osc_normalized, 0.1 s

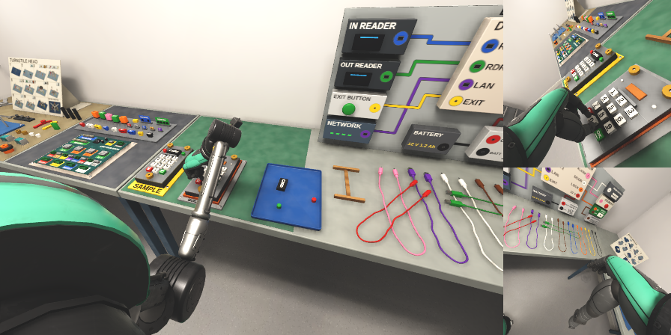R 288 -399 362, -1 1 -100, 94 -34 -1, 96, tips 15 -12 123, 21 106 124, 4 106 125, -13 107 122, -28 104 102. L 420 446 59, 2 1 -100, 18 -98 0, 2, tips 15 -35 124, 16 -60 125, 6 -44 70, -10 -40 62, -22 -40 56. Base. Camera 95 46 506, 64 43 -64, 54 -84 -3

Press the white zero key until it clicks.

[0.000, 0.000, 0.000, 0.000, 0.000, 0.000, -1.00, 0.000, 0.000, 0.000, 0.000, 0.000, 0.000, 0.000, 0.000, 0.000, 0.000, 0.000, 0.000, 0.000, 0.000, 0.000, 0.000, 0.000, 0.011, 0.000, 0.000, 0.000, 0.94, 0.000, 0.000, 0.000, 0.000, 0.000, 0.000, 0.000, 0.000, 0.000, 0.000, 0.000, 0.000, 0.000, 0.000, 0.000, 0.000, 0.000, 0.000]
